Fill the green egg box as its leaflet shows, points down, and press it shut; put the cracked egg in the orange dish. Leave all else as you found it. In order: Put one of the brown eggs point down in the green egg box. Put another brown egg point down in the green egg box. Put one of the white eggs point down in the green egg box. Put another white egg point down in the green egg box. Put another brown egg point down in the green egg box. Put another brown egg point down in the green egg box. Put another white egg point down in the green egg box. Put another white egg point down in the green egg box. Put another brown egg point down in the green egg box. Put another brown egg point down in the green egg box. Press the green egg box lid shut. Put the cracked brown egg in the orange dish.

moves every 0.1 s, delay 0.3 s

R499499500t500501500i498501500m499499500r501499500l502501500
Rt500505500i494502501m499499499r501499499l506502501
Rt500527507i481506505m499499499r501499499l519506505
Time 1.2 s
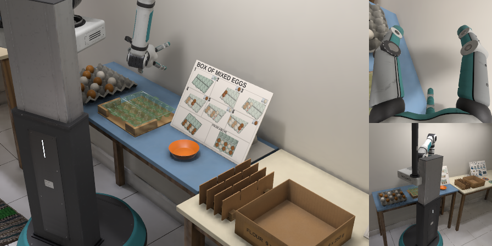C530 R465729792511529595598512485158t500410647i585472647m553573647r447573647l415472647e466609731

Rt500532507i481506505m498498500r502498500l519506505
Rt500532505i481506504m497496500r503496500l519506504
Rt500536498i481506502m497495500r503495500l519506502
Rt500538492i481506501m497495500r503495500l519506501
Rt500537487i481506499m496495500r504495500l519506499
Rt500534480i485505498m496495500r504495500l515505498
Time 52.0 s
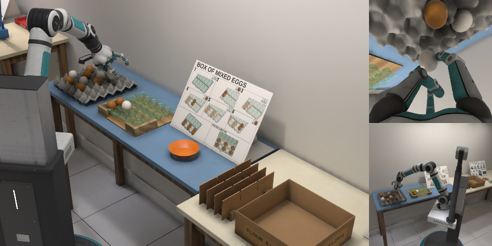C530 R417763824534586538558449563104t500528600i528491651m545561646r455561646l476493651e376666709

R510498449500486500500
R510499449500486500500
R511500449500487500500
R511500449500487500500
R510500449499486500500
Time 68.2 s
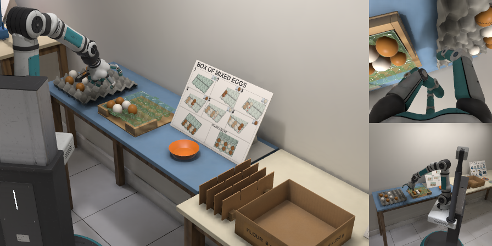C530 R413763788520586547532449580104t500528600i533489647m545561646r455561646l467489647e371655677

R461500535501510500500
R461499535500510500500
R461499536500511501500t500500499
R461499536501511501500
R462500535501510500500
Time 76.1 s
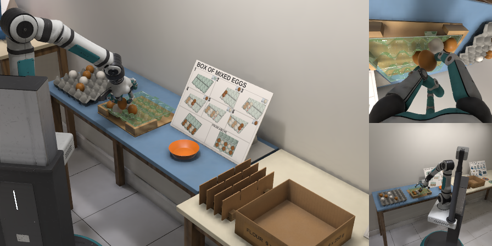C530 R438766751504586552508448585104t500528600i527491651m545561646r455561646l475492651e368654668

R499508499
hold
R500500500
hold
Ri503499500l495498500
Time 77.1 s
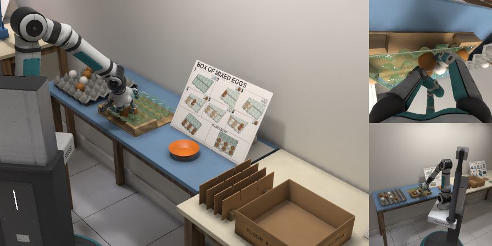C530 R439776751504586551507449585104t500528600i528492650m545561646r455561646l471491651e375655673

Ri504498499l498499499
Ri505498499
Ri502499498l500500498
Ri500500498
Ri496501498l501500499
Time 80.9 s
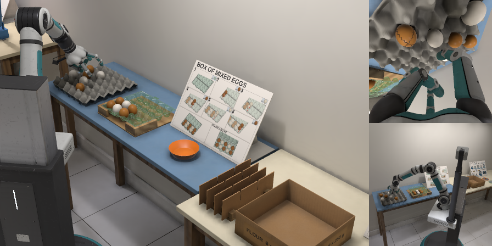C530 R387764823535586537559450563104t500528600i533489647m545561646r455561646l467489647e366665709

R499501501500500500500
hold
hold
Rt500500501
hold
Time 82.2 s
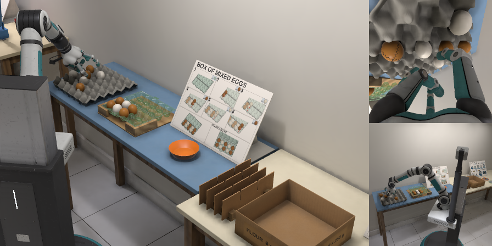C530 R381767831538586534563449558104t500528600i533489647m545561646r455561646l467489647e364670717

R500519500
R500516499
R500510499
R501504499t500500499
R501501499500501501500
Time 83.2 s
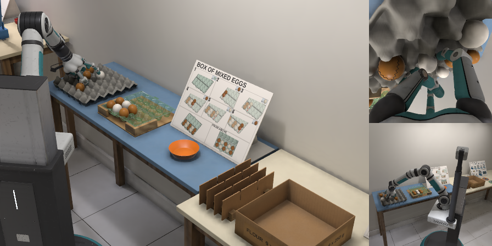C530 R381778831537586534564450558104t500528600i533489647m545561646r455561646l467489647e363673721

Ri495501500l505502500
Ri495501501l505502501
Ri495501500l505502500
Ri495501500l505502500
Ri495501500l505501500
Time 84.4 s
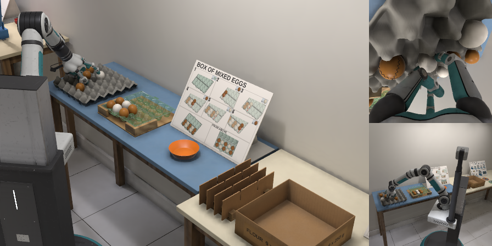C530 R381777831537586534564450558104t500528600i526492651m545561646r455561646l475492651e363673721

R501475499
R500471499
R500480499
R500492499
hold
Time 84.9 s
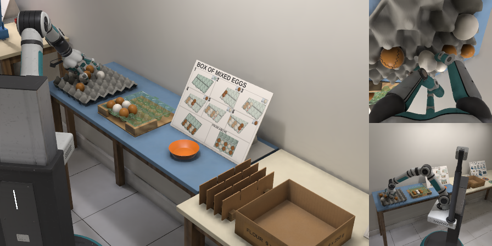C530 R381770831537586534564450558104t500528600i526492651m545561646r455561646l474492651e364671719

hold
R504492495500496499500
R509485490500493499500
R518480480500489500500
R527480470500486501500
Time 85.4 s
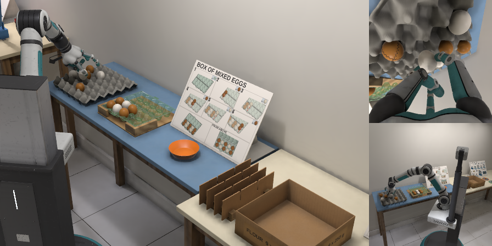C530 R381767831537586534564450558104t500528600i526492651m545561646r455561646l474492651e364670717

R532484463500487501500
R534491460500489500500
R535496460500491500500
R536498460500491500500
R536499459500491500500
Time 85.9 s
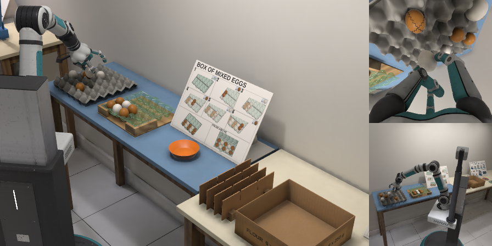C530 R393758817529586541550449571104t500528600i526492651m545561646r455561646l474492651e369661701

R536499459500492500500
R536499459499492500500
R535499459499491499500
R535499460500491499500
R535499460500491500500
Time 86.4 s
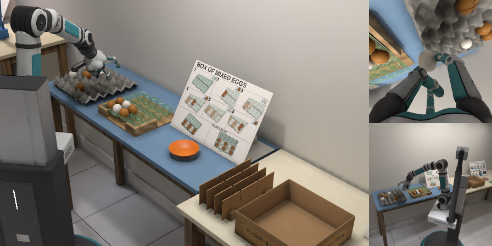C530 R413758796522586546537449577104t500528600i526492651m545561646r455561646l474492651e372656683

R536500460500491500500
R536500460500491499500
R535499460499491499500
R535500460499491500500
R535503460500491500500
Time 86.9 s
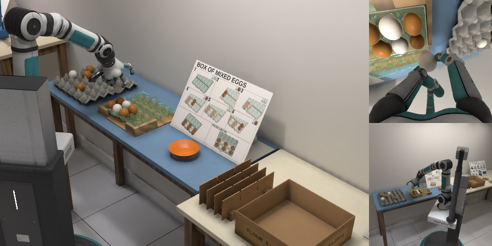C530 R432758775514586550524448582104t500528600i526492651m545561646r455561646l474492651e371654673

R534507461500492499500
R529517468499493499500
R522527476499495500500
R512531486499497500500
R504529495
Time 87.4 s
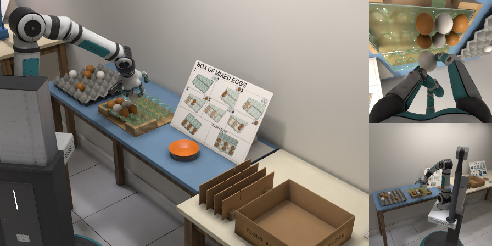C530 R451760755506585552510448585104t500528601i526492651m545561646r455561646l474492651e374655672

R500522499
R499514500
R499507499
hold
hold
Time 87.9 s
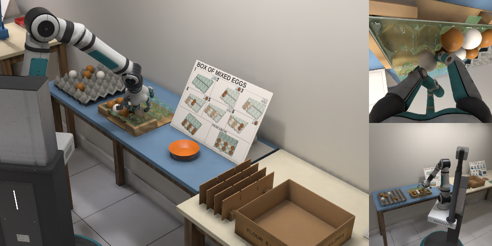C530 R455774750504586551507449586104t500528600i526492651m545561646r455561646l474492651e384657677

R500499500
hold
hold
R499499500
R499499501
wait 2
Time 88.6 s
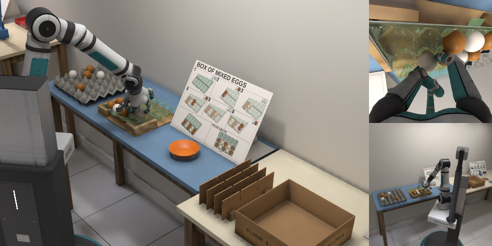C530 R455775750504586551507449586104t500528600i526492651m545561646r455561646l474492651e385657678

hold
Ri507498500l493498500
Ri506498500l494498500
hold
R500500500i504499499l496499499
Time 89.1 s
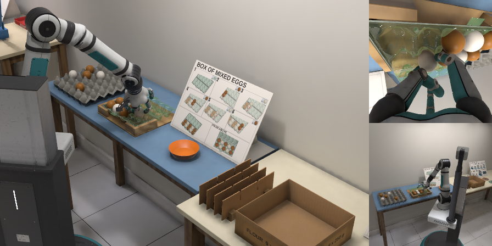C530 R455775750504586551507449586104t500528600i526492651m545561646r455561646l474492651e385657678

Ri504499499l496498499
Ri505498499l497499499
Ri505498499l500500498
Ri505498499
Ri505498499
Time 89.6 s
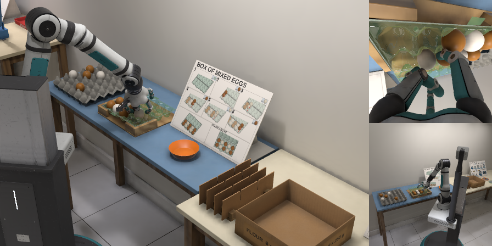C530 R455775750504586551507449586104t500528600i532490650m545561646r455561646l467490650e385657678

Ri504498499
hold
Ri503498501
Ri501498502
R499498500i498500501
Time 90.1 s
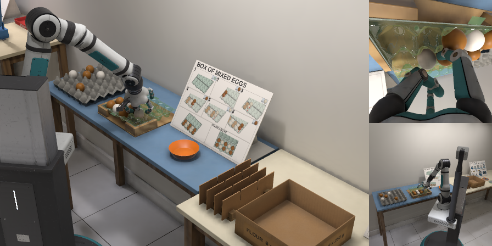C530 R455775750504586551507449586104t500528600i533490647m545561646r455561646l468490648e385657678

R499490500i496500501
R498481502i497501501
R492473513501503499500i500501500
R485472525501506500500i502500498l499499499
R479480537500508500500i503500499
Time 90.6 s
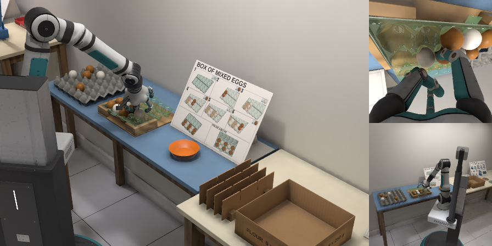C530 R455773750504586551507449586104t500528601i531489648m545561646r455561646l468490648e384657677

R476490544500509500500i502499499
R474497547501510500500
R473499546501510500500
R474499546501510500500
R474499546501510500500
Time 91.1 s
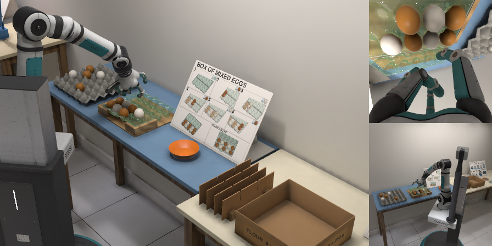C530 R445763768511586550518449584104t500528600i532489647m545561646r455561646l467489647e376655676

R474499546501510500500
R474499545501510500500t500500499
R475499545501511501500
R475499545501511501500
R474499545501510500500
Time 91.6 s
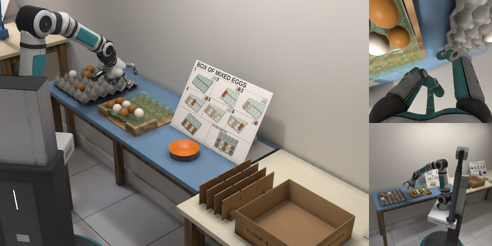C530 R431763793521586547533448579104t500528600i532489647m545561646r455561646l467489647e377656684

R474499546501510500500
R474499546501511500500
R474499546501511500500
R474499546501510500500
R475500545501510500500
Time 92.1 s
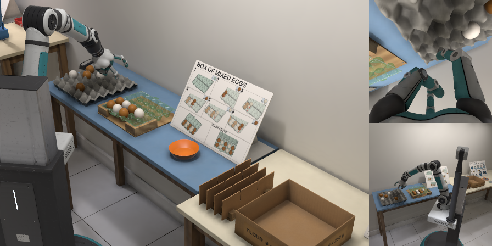C530 R416763817529585543548448571104t500528599i532489647m545561646r455561646l467489647e376661701

R476503542501509500500
R478506538501508500500
R485508527501506500500
R492510515501503500500
R497506506501501500500
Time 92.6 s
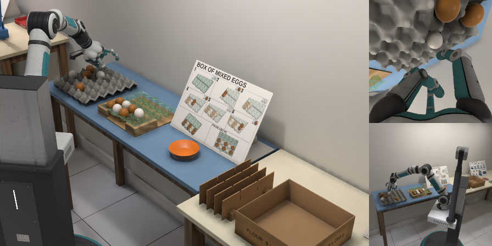C530 R402764841537585537560448561104t500528599i532489647m545561646r455561646l467489647e372673721

hold
hold
hold
hold
hold
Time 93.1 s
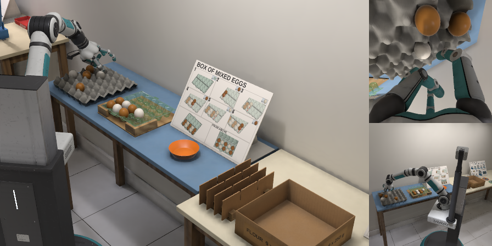C530 R399768848539585536563447557104t500528600i532489647m545561646r455561646l467489647e370680729

hold
R502499498
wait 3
R501505499
R501512499
R502518499499501500500
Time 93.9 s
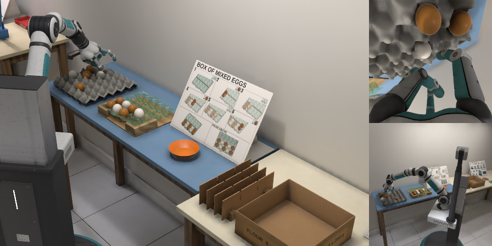C530 R399767847539585536563447557104t500528599i532489647m545561646r455561646l467489647e370679729

R502520499
R501516499
R500510499
R500504499
hold
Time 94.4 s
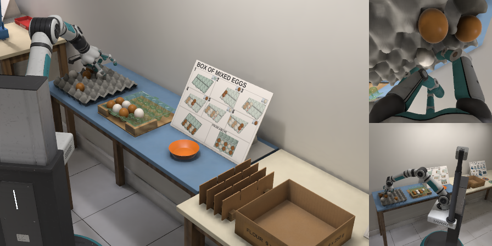C530 R399775848539585535563448557104t500528599i532489647m545561646r455561646l467489647e370682731

hold
Ri495502501l506502500
Rl505502501
Ri495502501l505502501
Ri495502501l505502501
Ri495502500l505502500
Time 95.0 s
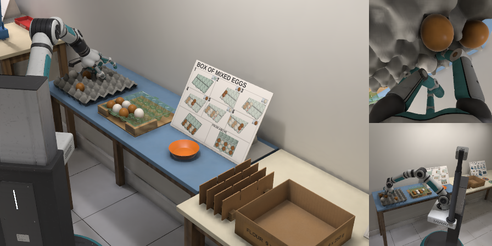C530 R399778848539585535563448557104t500528600i532489647m545561646r455561646l468489647e370683732

Ri494502500l505502500
Ri495502500l505502500
Ri495502500l505501500
Ri494502499l506500500
Ri493502498l507500499
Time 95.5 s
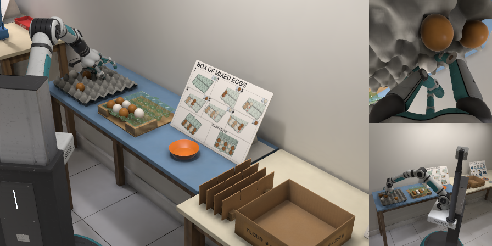C530 R399777848539585535563448557104t500528599i526492649m545561646r455561646l474492649e370683732

Ri493501499
hold
R502499499
R502493499
R502485499501500501500
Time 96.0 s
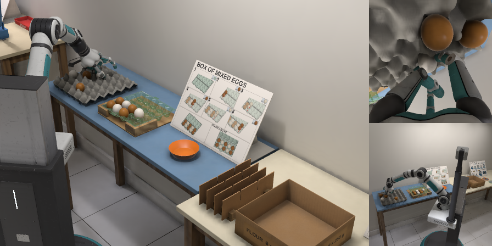C530 R399777847539585535563448557104t500528599i526492650m545561646r455561646l474492650e370683732

R501475499
R500471498
R500480499
R500493499
hold
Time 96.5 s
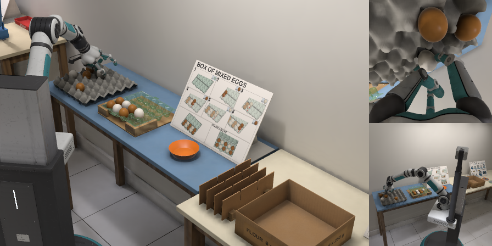C530 R400772847538585535563448557104t500528599i526492652m545561646r455561646l474492651e370681730

hold
R503491494500496499500
R506484487500492499500
R512479473500489500500
R517479461500487501500
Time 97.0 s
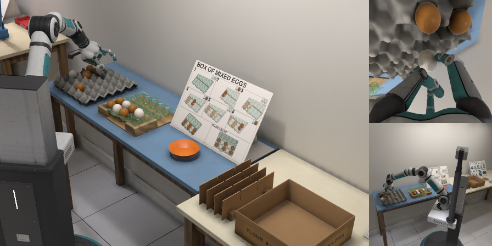C530 R399767847538585535563448557104t500528600i526492652m545561646r455561646l474492651e370679729

R521484453500487500500
R522492450499489500500
R522497449499491500500
R522498449500492500500
R521499448500492500500
